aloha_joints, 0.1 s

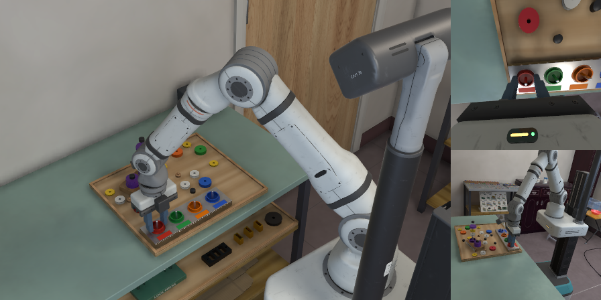R joints -32 40 106 0 35 27, 508 277 48, 0 0 -100, 8 -100 0, 34. Torso joints 500. Base. Camera -476 750 1161, 64 -45 -63, -57 -82 0
[-0.552, 0.692, 1.845, 0.004, 0.604, 0.465, 0.30, 0.500, 0.000, 0.000, 0.000]

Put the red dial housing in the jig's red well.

[-0.552, 0.699, 1.843, 0.006, 0.599, 0.463, 0.25, 0.500, 0.000, 0.000, 0.000]
